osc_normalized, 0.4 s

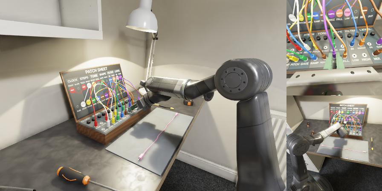R 747 48 828, 70 38 -60, 47 -88 0, 10. Camera 66 427 1183, 78 -52 -33, -54 -84 5

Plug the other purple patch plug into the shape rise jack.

[0.005, 0.005, -0.108, -0.021, 0.054, -0.003, 1.00]
